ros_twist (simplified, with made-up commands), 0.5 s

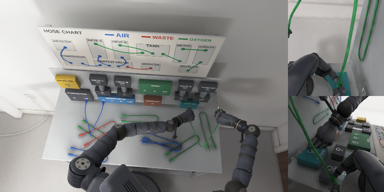R 707 -258 253, 73 42 -53, -49 87 0, 2, tips 15 35 124, 16 58 126, 7 45 63, -10 43 55, -22 42 50. L 695 -104 99, 78 15 -61, -36 90 -24, 2, tips 18 -33 124, 17 -56 125, 7 -45 63, -10 -43 56, -22 -41 51. Base. Camera 115 -63 1442, 37 19 -91, 45 -90 -1

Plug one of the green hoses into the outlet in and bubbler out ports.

right_twist: {linear: {x: 0.000, y: 0.000, z: 0.000}, angular: {x: 0.00, y: 0.00, z: 0.00}}
right_gripper: {position: 0.000}
right_thumb: {thumb_x: 0.002, thumb_y: 0.000, thumb_z: 0.000}
right_index: {index_x: 0.000, index_y: 0.000, index_z: 0.000}
right_middle: {middle_x: 0.000, middle_y: 0.000, middle_z: 0.000}
right_ring: {ring_x: 0.000, ring_y: 0.000, ring_z: 0.000}
right_little: {little_x: 0.000, little_y: 0.000, little_z: 0.000}
left_twist: {linear: {x: 0.010, y: 0.004, z: 0.001}, angular: {x: 0.00, y: 0.00, z: 0.00}}
left_gripper: {position: 0.000}
left_thumb: {thumb_x: -0.003, thumb_y: 0.001, thumb_z: 0.000}
left_index: {index_x: 0.000, index_y: 0.000, index_z: 0.000}
left_middle: {middle_x: 0.000, middle_y: 0.000, middle_z: 0.000}
left_ring: {ring_x: 0.000, ring_y: 0.000, ring_z: 0.000}
left_little: {little_x: 0.000, little_y: 0.000, little_z: 0.000}
cmd_vel: {linear: {x: 0.000, y: 0.000}, angular: {z: 0.000}}
